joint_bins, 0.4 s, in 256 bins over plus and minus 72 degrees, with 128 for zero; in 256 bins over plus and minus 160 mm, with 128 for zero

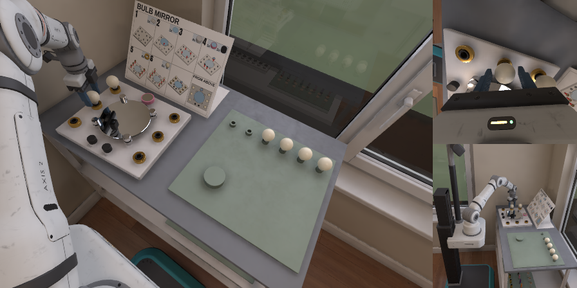R joints -54 58 67 0 55 114, 464 553 75, 0 0 -100, 87 49 0, 58. Torso joints 480. Base. Camera 205 -106 671, 50 26 -82, 56 -82 8

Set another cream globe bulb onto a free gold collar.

134 117 138 128 129 98 141 128 128 128 128
